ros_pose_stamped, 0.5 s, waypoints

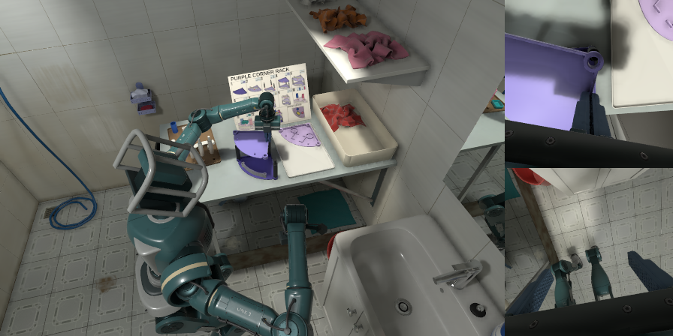R 381 -202 181, 0 0 -100, -18 -98 0, 110. L 532 352 164, 1 -1 -100, 89 -46 1, 2. Base. Camera 118 -654 1165, 21 64 -74, 93 -37 -6
right_pose: {position: {x: 0.3805, y: -0.2015, z: 0.1814}, orientation: {x: 0.996, y: -0.088, z: -0.001, w: 0.001}}
right_gripper: {position: 0.1100}
left_pose: {position: {x: 0.5318, y: 0.3516, z: 0.1639}, orientation: {x: 0.855, y: 0.519, z: 0.001, w: 0.006}}
left_gripper: {position: 0.0020}
base: {forward: 0.0000, left: 0.0000, turn_left: 0.000}

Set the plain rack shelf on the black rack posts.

right_pose: {position: {x: 0.3808, y: -0.2013, z: 0.1815}, orientation: {x: 0.996, y: -0.088, z: 0.000, w: 0.001}}
left_pose: {position: {x: 0.5244, y: 0.3570, z: 0.1589}, orientation: {x: 0.782, y: 0.623, z: -0.002, w: 0.004}}
left_gripper: {position: 0.0001}
base: {forward: 0.0002, left: 0.0000, turn_left: 0.000}
